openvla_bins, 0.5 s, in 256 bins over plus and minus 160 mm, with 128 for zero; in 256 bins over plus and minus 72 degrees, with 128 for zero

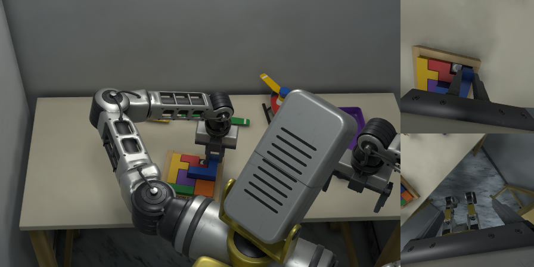R 339 140 1396, -5 63 77, 90 36 -25, 110. L 40 66 1744, -5 64 77, 99 14 -5, 24. Base. Camera 1448, 5 -64 -77

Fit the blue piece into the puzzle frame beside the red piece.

128 128 128 128 128 128 255 126 134 134 128 129 129 26 128 128 128
